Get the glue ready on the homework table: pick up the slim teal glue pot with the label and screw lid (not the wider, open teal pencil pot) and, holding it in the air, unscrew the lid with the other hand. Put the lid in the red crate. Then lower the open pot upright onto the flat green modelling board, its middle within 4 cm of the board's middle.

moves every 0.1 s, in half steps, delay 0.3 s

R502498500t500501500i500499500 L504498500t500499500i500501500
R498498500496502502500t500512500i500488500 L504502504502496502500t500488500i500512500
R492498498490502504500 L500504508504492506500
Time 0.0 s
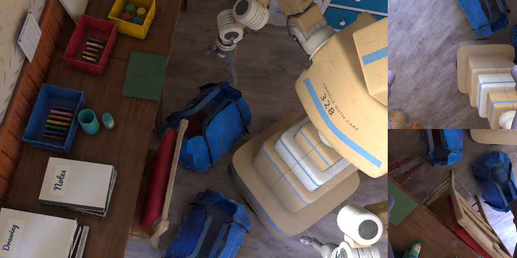C569 R540805419500600500557500418126t500426646i500574647e565726469 L601789266500600500444500583126t500575646i500426647e650726293

R480498494482504506500t500511499i500489499 L498508514510486510500t500489500i500511500e528504468
R464498490470508510500t500507499i500490499 L496514522516478514500t500493500i500510500e544506454
R450500488460510514500t500506500i500489500 L490518532524472518500t500494500i500511500e556512442
R444502488454510516500t500506500i500488500 L486518540530468520500t500495500i500511500e554526434
R438502484450512518500t500506500i500488500 L480514550534470518500t500494500i500511500e544538436
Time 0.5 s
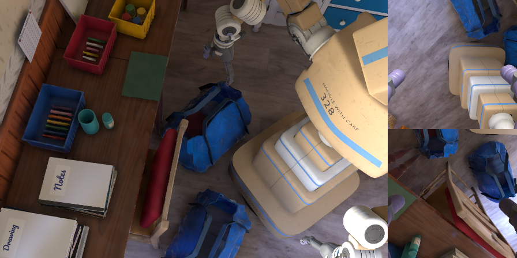C569 R536806418497599490555493417105t500439646i500561647e565729473 L600791268495600505437493577106t500562646i500439647e653726289

R436502482450514520500t500507500i500495500 L474508560536476516500t500493500i500511500
R434504484448514522500t500507500i500495500 L468500572538480514500t500493500i500504500
R436504484448512524500t500508500i500497500 L464494582540486512500t500492500i500504500
R434506482454512524500t500497500 L464492584538492508500t500492500i500503500
R430508482462512524500t500506500i500483498 L466492576534494506500t500501500i500507500
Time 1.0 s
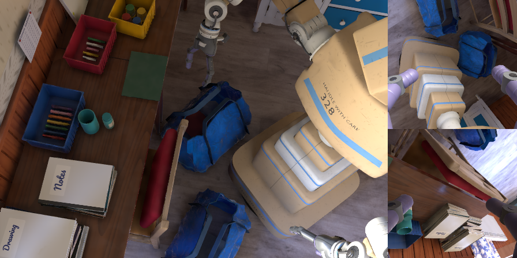C569 R519806413480584450549465421081t500448646i500546647e563752492 L594794282476593529424464553080t500552646i500455647e666733274

R424510484476514528500t500502500i500499500 L474492558528496504500t500490499i500524496
R418512484492514532500t500505500 L484494538520498502500t500499500i500500499
R422510490504514528500t500503500i500500501e496418506 L494496520512500502500t500497500i500495500
R432508496512514524500t500502500i500504500e498350498 L500498508
R444508496516510520500t500501500e484350466
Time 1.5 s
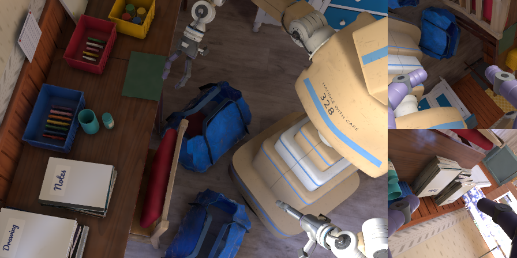C569 R499809408458556429551451430066t500455646i500537646e561788496 L584792302469580552423447535057t500543646i500469646e665743267

R444510490518508518500
R428510488524512520500 L502498500
R412514486530514524500
R414514482532512520500
R428512482528510516500
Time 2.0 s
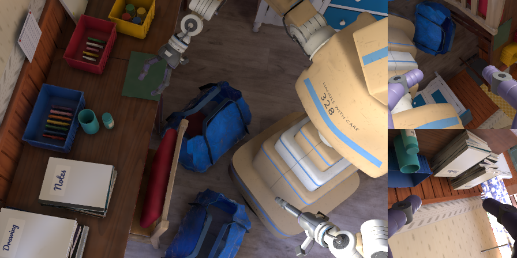C569 R480812406440555442551470420069t500457646i500543646e558760491 L584792303468578555423445533067t500542646i500459647e664745266

R450506486522506512500
R470504490514504508500
R488498494
hold
R502496498502500500500
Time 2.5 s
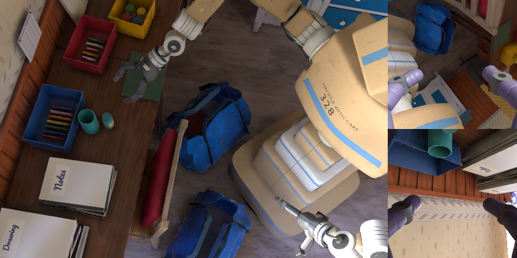C569 R460816404428557461546498411070t500457646i500543646e546749468 L583792303468578555423445533067t500542646i500459647e664745266

hold
hold
hold
hold
hold
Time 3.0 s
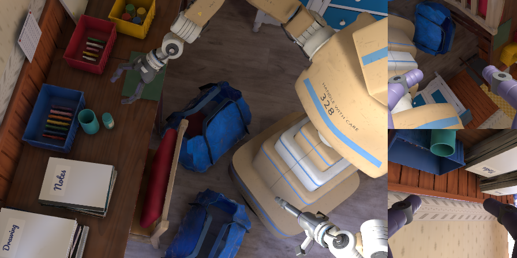C569 R458816403427557463546500411070t500457646i500543646e545749465 L584792303468578555423445533067t500542646i500459647e664745266

R506494502 L506496500
hold
R506494502
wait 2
R502498500 L504500502
R502506500e496512494 L504508502e492510502
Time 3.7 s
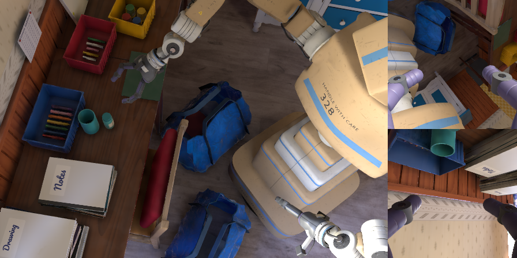C569 R459816403427557463546500411070t500457646i500543646e546749465 L584792303468578555423445533067t500542646i500459647e664745266

R502520498e494528496 L504522500e490528500
R502534500e494544498 L502536500e488544498
R502544500e494550500 L502544500500500498500e488552496
R504552500500500500500e492554498 L504552500e488558492
R504546500e492550498 L504548500500500500500e492554492
R504540500e494548498 L504542500e492550494
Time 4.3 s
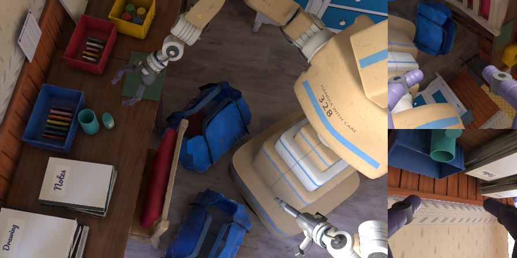C569 R459821403427558463545500411070t500457646i500543646e545754466 L584797304468578555423446533067t500542646i500459647e664751265

R504536500e494544498 L502538500e492548496
R502536500e494542496 L502538500e492546496
R502536500e494544496 L504540500e492548496
R502538500e494546498 L504540500e492550494
R504538500e494546498 L504538500e490548496
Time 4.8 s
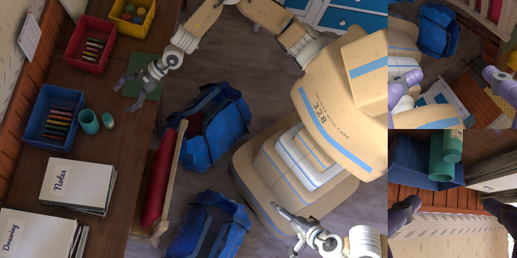C569 R459834403427558463545500411070t500457646i500543646e544767467 L584810303469578555422446533067t500542646i500459647e662765263

R504536500e494544498 L502538500e490548496
R504532500e496544498 L504536500e490548494
R502532500e496544500 L504536502e490550494
R502524500e496540500 L504528502e490546496
R502512500e498528500 L504514500e490532498
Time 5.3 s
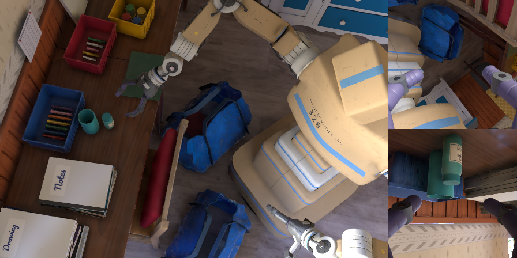C569 R459846403427558463546500411070t500457646i500543646e543779468 L584821303469578555422446533067t500542646i500459647e661778261

Re498510496 L504502500e492514500
R504496500
hold
L502500500
hold
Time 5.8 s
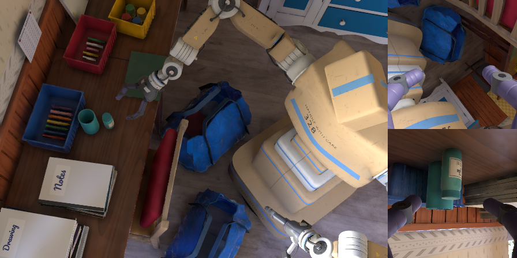C569 R459851403427558463546500411070t500457646i500543646e543787469 L584827303469578555422446533067t500542646i500459647e660788260

R500498500t500505500i500495500
R496500498
R488504494t500505500i500495500
R478508488t500505500i500495500
R468512484t500505500i500495500
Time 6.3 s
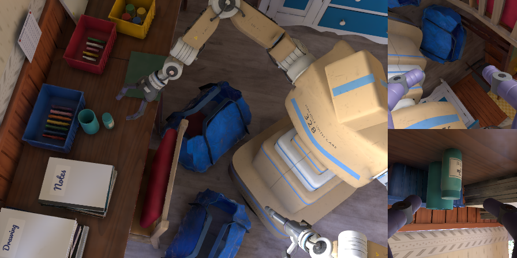C569 R459852403427558463545500411068t500457646i500542646e543787469 L584827304469578555422446533067t500542646i500459647e659787260

R460514482t500505500i500495500
R462512482t500505500i500495500
R468508482500500502500t500505500i500495500
R474504486t500505500i500495500
R484502490t500505500i500495500
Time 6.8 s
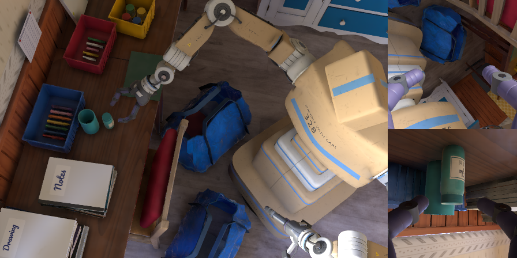C569 R451855400427558463545500411053t500466646i500535646e539789461 L584827303469578554422446533067t500542646i500459647e659787260

R492500496t500505500i500495500
R498498498t500505500i500495500
Rt500505500i500495500
Rt500505500i500495500
Rt500505500i500495500
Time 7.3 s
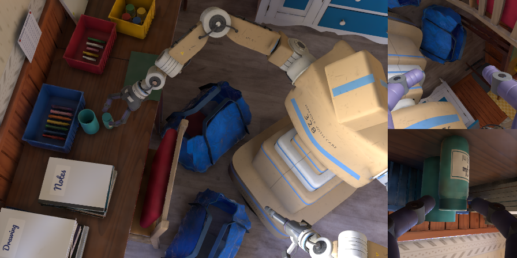C569 R444857397427558463545500411038t500473646i500528646e536792454 L584827303469578555422446533067t500542646i500459647e659787260

Rt500502500i500498500
Rt500507497i500489496
R504492500t500513495i500480493 L502498504502500500500
R504480500t500517493i500475490 L496500510506498500500
R508464502t500516494i500477491 L488502520510496498500e490506502
R514446502498498500500t500517494i500476491 L480504532516492496500e484512502
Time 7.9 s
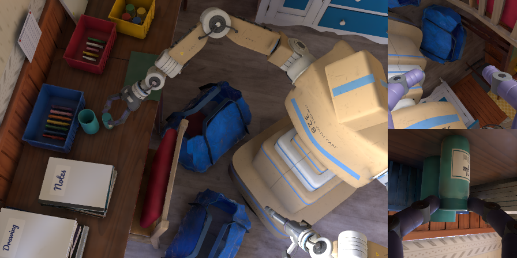C569 R444857397427557463545500411029t500478646i500524647e536792454 L584827303469578555422446533067t500542646i500459647e659787260

R524428500498494500500t500515495i500479492 L472504546524490494500
R540414498498486500500t500516494i500476491 L464508558530488490500
R556414496496478500500 L458510560534488486500
R570422492494472500500 L458508562534490484500
R582432488494466500500 L458508564534490482500
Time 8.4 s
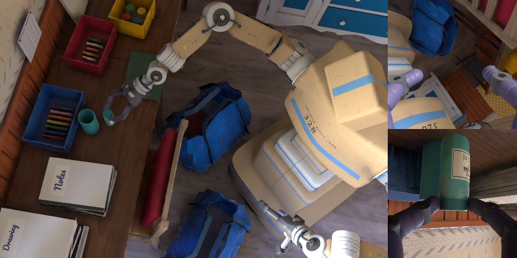C569 R447847397428557461547499412026t500480646i500522646e539786458 L579828311468572562419445522067t500542646i500459647e656791260

R594442482494462502500 L456510566536490480500
R598454478492460502500 L456510562536492480500
R602464475492458502500 L458510562534494478500
R606470473492454502500 L458510564534496474500
R608472473490454502500 L456508564534496472500
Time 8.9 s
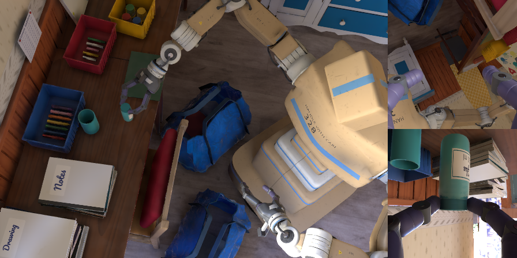C569 R466828394440554441569496428026t500480646i500522646e549782474 L567831328472554579410457498067t500542646i500459647e642803264

R608474473490456504500 L458508562532498472500
R608478473492456504500 L464508554528500474500
R606484475492456504500 L472506544522500478500
R600496479490460506500 L482502530514498486500
R598512480490462506500 L492500518508498492500
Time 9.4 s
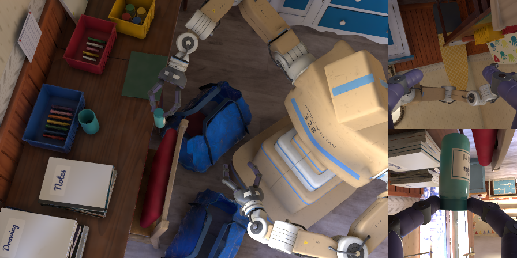C569 R494820386467547418591494459026t500480646i500522646e555789487 L555833345481533592402483486067t500542646i500459647e627812277

R598528484490462506500 L498498508504500496500
R592536488490464506500 L502498502
R592542490490466506500
R588542490490468506500
R578536492492472506500
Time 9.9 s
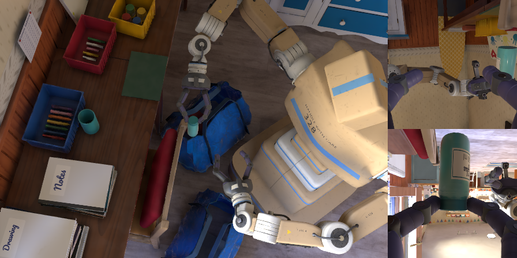C569 R521822380496539408600497494026t500480646i500522646e556800492 L549834353485524596401498485067t500542646i500459647e621814287

R564530494494476506500t500515495i500478492
R544520498496484504500t500513495i500480493
R530510500496490502500t500508497i500488496
R514502502t500507498i500488497
Rt500509497i500486496
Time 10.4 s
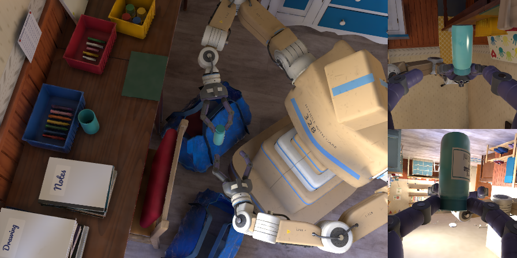C569 R542832377519532407598504521026t500480646i500522646e556812494 L549834353485524596401498485067t500542646i500459647e621814287

Rt500512496i500483494
Rt500513495i500480493
Rt500516494i500477491 L504498504t500495500i500505500
Ri500476491 L502500512
L500502524500500502500i500505500
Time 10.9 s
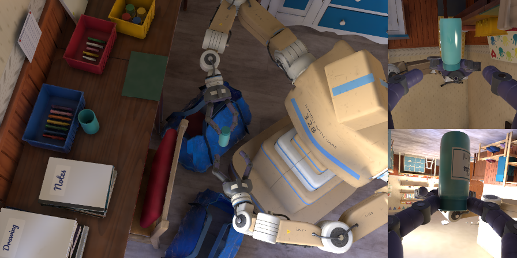C569 R545834377523530407597505525027t500479646i500523646e556814494 L549834353485524596401498485067t500542646i500459647e621814287

L500504536t500495500i500505500
L498506548500500504500t500495500i500505500
L496508556t500495500i500505500
L496510558500500502500t500494500i500505500
L498510550t500494500i500505500
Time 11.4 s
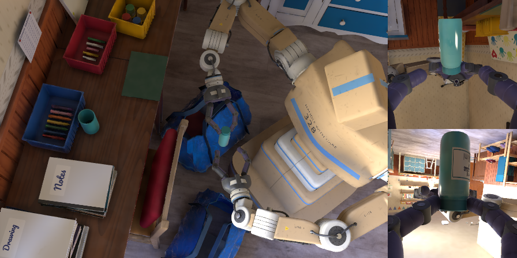C569 R545834377523530407597505525026t500480646i500522646e556814494 L549836358485524596401497485057t500537646i500464647e620816288

L498506538500500502500t500494500i500505500
L500504526t500494500i500505500
L502502514t500494500i500505500
Lt500494500i500505500
Lt500497500i500505500
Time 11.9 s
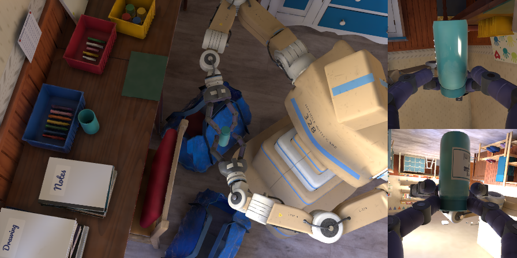C569 R545834377523530407597505525026t500480646i500522646e556813494 L547838371485524596401495485041t500528647i500471647e617819295

L504496500t500498499i500501500
Lt500488496i500515495
Lt500476490i500532486
Lt500467483i500545474
Li500544475
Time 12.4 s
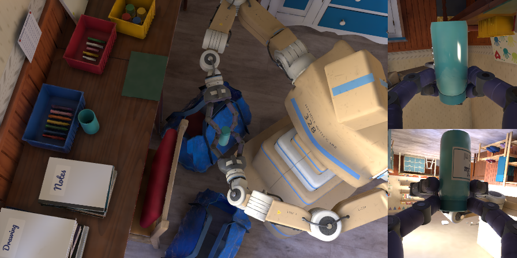C569 R545834377523530407597505525026t500480646i500522646e556814494 L546839373484524596401495485032t500524647i500475647e616820296

Lt500468484
hold
L506496498
hold
hold
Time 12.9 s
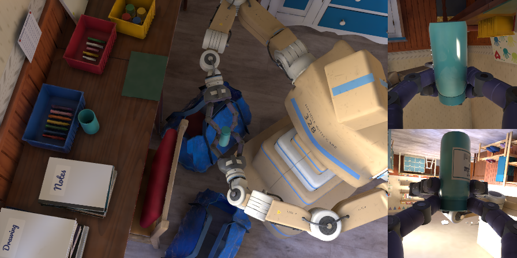C569 R545834377523530407597505525026t500480646i500522646e556814494 L546839373484524596401495485028t500521646i500477646e616820296

R504496500t500513495i500479492
Rt500505498i500491497
Rt500499500i500501500
Rt500497500i500503500
Rt500495500i500504500
